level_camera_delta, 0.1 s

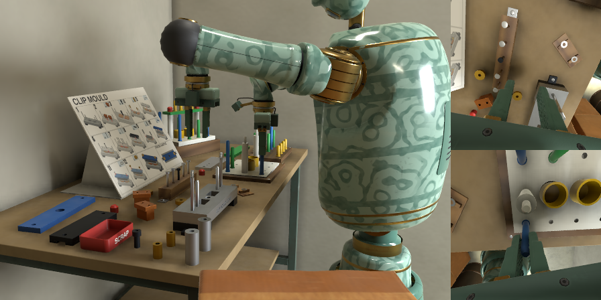R 115 287 1383, 0 100 1, 14 0 99, 11. L -74 207 1228, -1 100 1, 95 1 -31, 34. Base. Camera 1198, 0 20 98, 100 -1 0

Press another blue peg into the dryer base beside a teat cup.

R501504500500500500489 L499500501500500500500 B500500500
